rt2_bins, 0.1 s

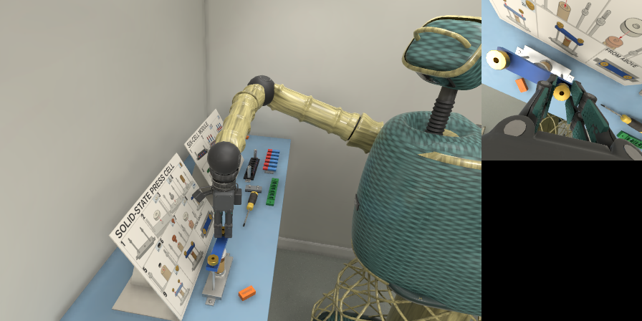R 595 185 144, 0 0 -100, 20 -98 0, 27. Base. Camera 432 856 737, 15 -87 -47, -98 -19 3

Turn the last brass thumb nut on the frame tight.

0 128 128 128 129 128 89 207 128 128 128
